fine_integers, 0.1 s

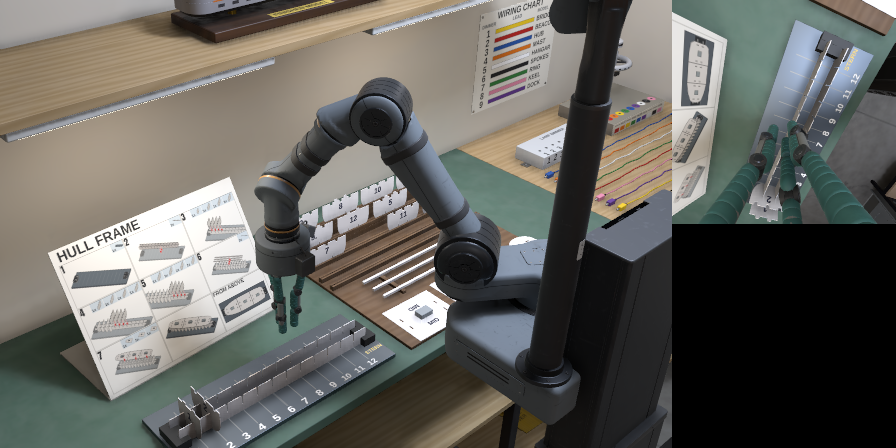R 413 325 111, 0 0 -100, -45 -89 0, 18. Base. Camera -616 1096 1125, 64 -56 -53, -65 -76 1
41276,32536,11064,30542,-7250,-45,1801,0,0,0

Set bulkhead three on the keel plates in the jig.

42349,26913,11363,29897,-9412,-28,1745,-4,-10,0
